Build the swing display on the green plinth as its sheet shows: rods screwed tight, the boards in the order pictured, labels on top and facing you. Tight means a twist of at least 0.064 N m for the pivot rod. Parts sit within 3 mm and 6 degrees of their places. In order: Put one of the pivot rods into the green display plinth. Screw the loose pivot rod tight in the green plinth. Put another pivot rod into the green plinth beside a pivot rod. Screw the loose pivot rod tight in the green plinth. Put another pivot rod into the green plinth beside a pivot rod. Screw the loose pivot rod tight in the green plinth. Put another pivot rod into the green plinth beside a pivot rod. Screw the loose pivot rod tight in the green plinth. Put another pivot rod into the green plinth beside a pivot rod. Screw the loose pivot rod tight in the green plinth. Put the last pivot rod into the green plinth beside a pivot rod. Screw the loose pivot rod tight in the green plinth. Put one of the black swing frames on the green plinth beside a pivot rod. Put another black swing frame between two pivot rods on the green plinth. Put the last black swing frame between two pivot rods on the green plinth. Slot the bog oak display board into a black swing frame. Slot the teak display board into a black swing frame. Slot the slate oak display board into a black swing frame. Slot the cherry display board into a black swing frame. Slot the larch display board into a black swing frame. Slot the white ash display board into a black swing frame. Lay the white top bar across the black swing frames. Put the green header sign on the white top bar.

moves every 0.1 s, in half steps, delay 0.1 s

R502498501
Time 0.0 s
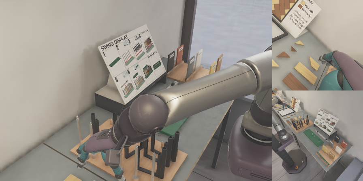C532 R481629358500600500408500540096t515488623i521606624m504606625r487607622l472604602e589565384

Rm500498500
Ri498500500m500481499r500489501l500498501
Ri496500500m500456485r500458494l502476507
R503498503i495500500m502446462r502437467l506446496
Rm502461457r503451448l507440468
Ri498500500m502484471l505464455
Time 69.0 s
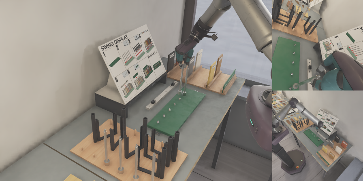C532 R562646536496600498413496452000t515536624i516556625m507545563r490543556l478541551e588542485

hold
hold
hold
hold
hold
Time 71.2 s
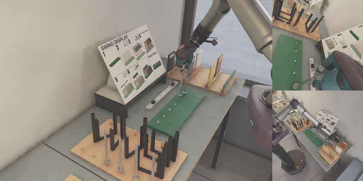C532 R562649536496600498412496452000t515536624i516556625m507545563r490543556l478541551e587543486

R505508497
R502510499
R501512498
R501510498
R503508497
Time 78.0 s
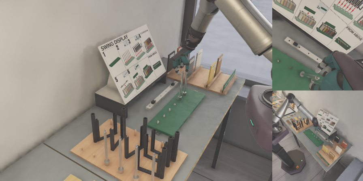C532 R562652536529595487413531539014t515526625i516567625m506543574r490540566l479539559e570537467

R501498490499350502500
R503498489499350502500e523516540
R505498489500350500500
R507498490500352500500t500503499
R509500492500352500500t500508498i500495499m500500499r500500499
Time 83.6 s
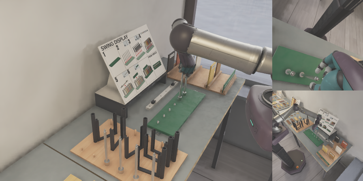C532 R563652535477595521569531434013t515527625i515567625m506543573r490540565l478539559e542577454

R505498506500358500500l500500501e486486450
R505498506502352501500
R502498507502350501500
R500498506502350499500e503448468
R498498508502350499500
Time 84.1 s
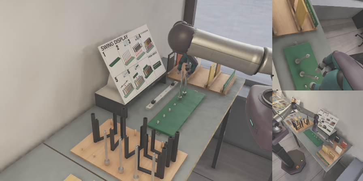C532 R563652535469595492592532523013t515527625i515567625m506543574r490540566l478539559e541570445

R496498507502352499500e525422499
R496498505502354501500e540408518
R495498503502356501500
R495498503504356501500
R494496500504356501500e582400562
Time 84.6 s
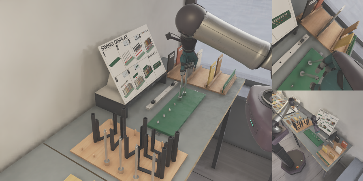C532 R563652536491595469527532591013t515527625i515567625m506543574r490540566l478539560e550552450

R494496500504356501500
R493496496502354501500
R493496496502352501500e583452573
R493496494502350501500e572470567
R496496493501348502500e559486561
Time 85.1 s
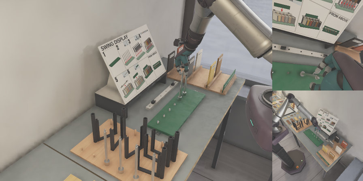C532 R562652536521595476436532570013t515527625i515567625m506543574r490540566l478539560e567538464

R497498491501348502500
R500498492501350502500
R503498490501350502500e529514544
R505498491499352502500e516520536
R505498489500352500500t500501500
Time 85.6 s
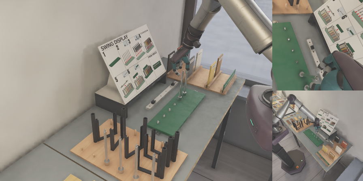C532 R562652535530595508408531478013t515527625i515567625m506543574r490540566l478539560e575539473

R507500490500352500500t501506499i501497500
R509498492500356500500t500506500i500497501
R510498495500372500500i500497500e495514509
R507498496500396500500t500503500i500495500
R505500497500434500500t500504500i500494500
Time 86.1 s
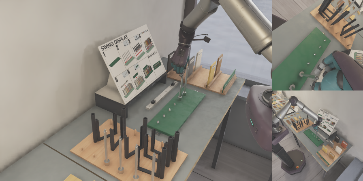C532 R562652535510595530468531410006t515533625i516564626m506543574r490540566l478539560e575542477

R502500499500472500500t500504500
R501498498498520499500t500504500i500494500
R498498499498560499500t500503499i500496499
R496498501500600500500t501509497i502491497m500500498r500500498l501500499
R495500503500626500500t502515494i503486494m501500497r500500497l501500497e498492491
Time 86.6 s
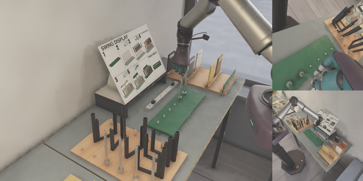C532 R562652535509595529470531410001t515535625i516558626m506544574r490540566l478539559e576542477

R496498505500642500500t502516494i502485494r500500497
R496498505500648500500t503516494i502485494m500500497r500500497l501500497
R498498506500648500500m500500497r500500497e488482471
R500498506500648500500m500500497l501501498
R502498507500648500500m500500497r500501497l500500498
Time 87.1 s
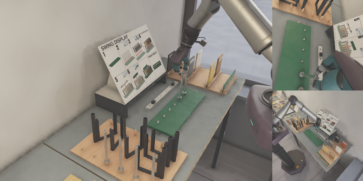C532 R562652535530595507408531476000t514536624i516557625m506544569r490540561l479539555e574539473

R504498507500650500500e465492450
R507498506500650500500m500500497r500501497l500500498
R507498504502650501500
R510498503502648499500m500500497r500501498l500501498e427526428
R510498503501648498500e413548422
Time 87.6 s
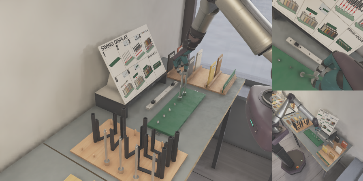C532 R562652536521595477434531568000t514536624i516557625m507544565r490541557l479540552e565539462

R510498501501646498500e403572421
R511498499500646500500t504516495m500501499r499501499l500501499e406588424
R511498497500644500500e412602430
R511500497500644500500e425608442
R510500495499644498500e439610459
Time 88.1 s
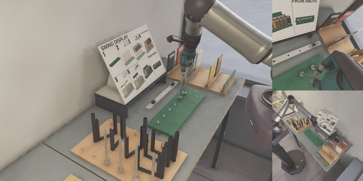C532 R563652536491595470525531592000t515536624i517557625m507545563r490542556l478541551e547556447

R508500494499646498500e455602476
R507500492499648498500e470590495
R507500492500650500500e482576511
R505500491500652500500e494556527
R503500490500652500500e503542540
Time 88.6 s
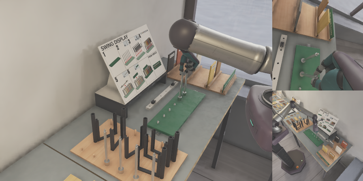C532 R563652535470595492591531526000t515536624i517557625m507545563r489543556l478541551e540573445

R501500490498650499500e510530551
R500498492498648501500e515518555
R500498494498632501500e517512555
R499498496498612501500
R501498496499574502500
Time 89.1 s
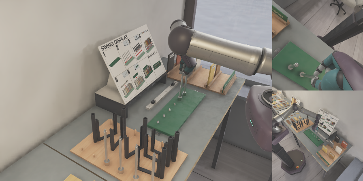C532 R563652535478595521570531436000t515536624i517557625m507545563r489543556l478541551e542578454

R501498496499540502500
hold
hold
hold
hold
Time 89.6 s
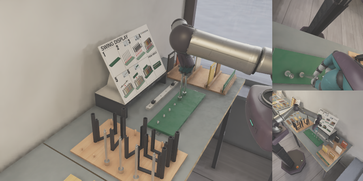C532 R562652535484595526552530420000t515536625i517556625m507545563r489543556l478541551e543578456

R504498499t502509497i501493498
Rt500501500i500499500
Rt500498500i500502500
Rt500497500i499504500
Rt501492500i499509500m500500502r500499502l500499501
Rt501492499m500498504r500499504l500499503
Rt500495499m500499507l501498506
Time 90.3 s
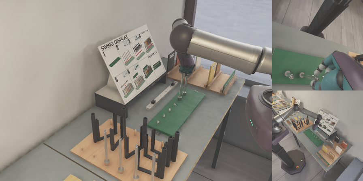C532 R563652535483595526552531420010t515529625i516563625m507545564r490542557l478541551e543577457

Rt500499500m500500504r500499506
R502500501499488502500t500501500m500500502l501500502
R504500501500462500500m500500502r500501503l500500502
R506500502502428501500r500500502e489502474
R506498502502394501500m500500502r500500502l501499502
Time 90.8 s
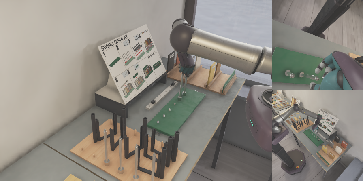C532 R563652535480595524560531426013t515526624i516566625m507543570r490541564l478539557e543577455

R505498504502372501500m500500502l501500502e483496451
R505498506500360500500m499500502r500499501
R504498507501356498500m499500502e490478455
R502498507501354498500m500500502
R500498506502354499500e503452470
